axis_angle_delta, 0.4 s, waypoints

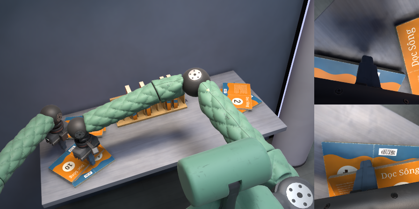R 615 339 38, -5 -3 -100, -62 79 0, 0. L 758 453 37, 4 3 -100, 62 -78 0, 0. Base. Camera -277 253 1067, 73 -19 -66, -32 -95 -8

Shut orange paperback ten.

right position: 0.4 0.3 -1.4; rotation: 0.56 -0.83 0.01 0.1
left position: -0.5 -0.4 -1.4; rotation: -0.78 -0.51 -0.36 0.1
base: 0.0 0.0 0.0
